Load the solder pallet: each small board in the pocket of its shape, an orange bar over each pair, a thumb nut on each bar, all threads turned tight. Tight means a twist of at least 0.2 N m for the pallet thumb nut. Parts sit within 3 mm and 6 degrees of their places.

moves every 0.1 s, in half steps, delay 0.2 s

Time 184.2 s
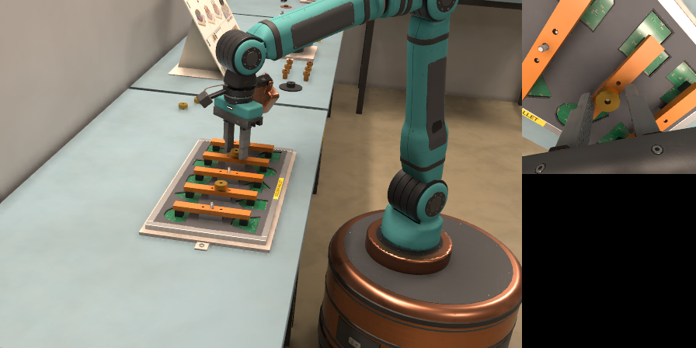C526 R493649574500600500429500570036

R503498501500382500500
R503498501500370500500
R503498503500366500500
R503496501500364500500
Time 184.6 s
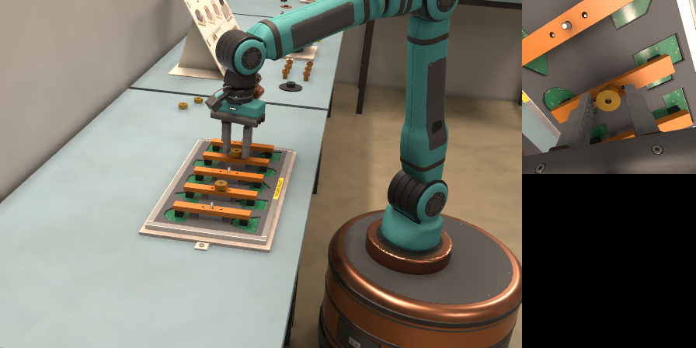C526 R494649574500600500403500523036

R503496501500364500500
R503496501500364500500
R501498502500364500500
R501498504498364501500
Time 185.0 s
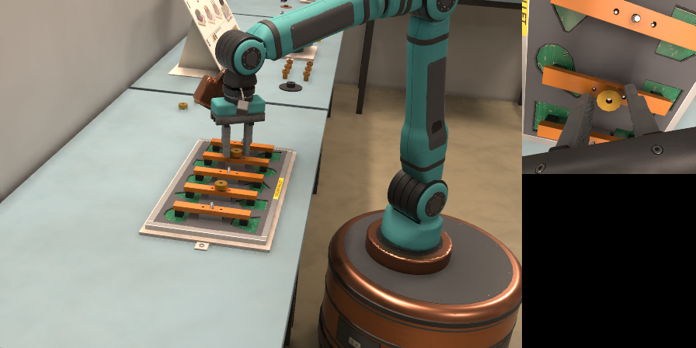C526 R494649574501600500415501448036

R501498502498364501500
R503496503498364501500
R503496501500364500500
R503496501500364500500
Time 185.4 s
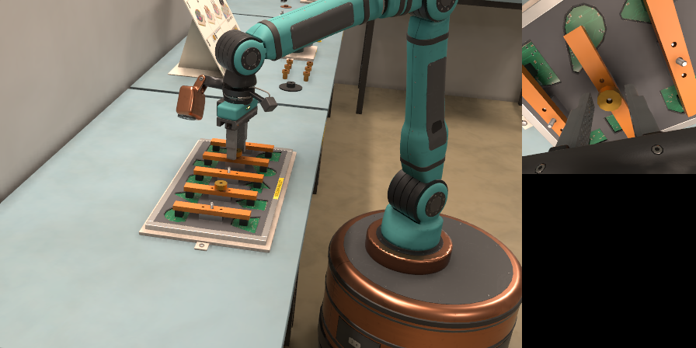C526 R494649574500600500486500401036

R503498501500366500500
R503498501498366501500
R503496501498364501500
R501496502499364498500
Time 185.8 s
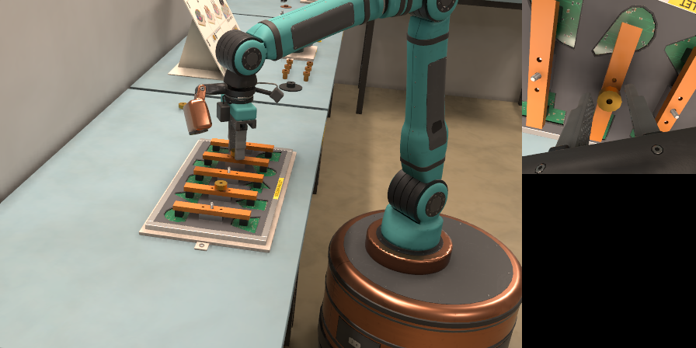C526 R494649574500600501551501414036

R501496502499364498500
R501498502499364498500
R503498503500364500500
R503498503500364500500
